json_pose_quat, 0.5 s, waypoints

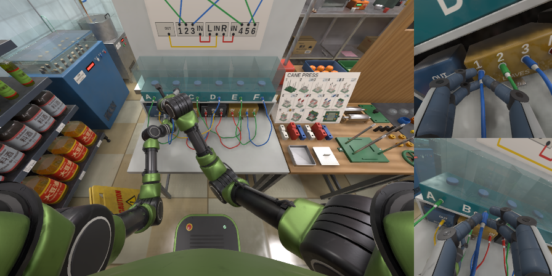R 659 169 1076, 94 4 -33, 18 -90 40, 8, tips 0 -9 146, 12 20 147, -12 11 145. L 720 214 875, 97 1 -24, -9 -91 -41, 4, tips 0 7 144, 12 -19 147, -12 -10 145. Base. Head 0 55. Camera 98 1 1504, 58 0 -82, 0 -100 0
{"right": {"position": [0.659, 0.169, 1.076], "rotation": [0.114, 0.792, 0.196, 0.566], "gripper": 0.008, "thumb": [0.000, -0.009, 0.146], "index": [0.012, 0.020, 0.147], "middle": [-0.012, 0.011, 0.145]}, "left": {"position": [0.720, 0.214, 0.875], "rotation": [0.137, -0.769, 0.164, -0.603], "gripper": 0.004, "thumb": [0.000, 0.007, 0.144], "index": [0.012, -0.019, 0.147], "middle": [-0.012, -0.010, 0.145]}, "base": [0.000, 0.000, 0.000], "head": [-0.002, 0.958]}

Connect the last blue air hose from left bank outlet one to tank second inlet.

{"right": {"position": [0.663, 0.169, 1.073], "rotation": [0.113, 0.794, 0.196, 0.564], "gripper": 0.000, "thumb": [0.000, 0.004, 0.140], "index": [0.012, 0.019, 0.147], "middle": [-0.012, -0.009, 0.135]}, "left": {"position": [0.717, 0.216, 0.875], "rotation": [0.142, -0.767, 0.162, -0.605], "gripper": 0.000, "thumb": [0.000, -0.001, 0.142], "middle": [-0.012, 0.012, 0.134]}, "base": [0.001, 0.000, -0.002]}
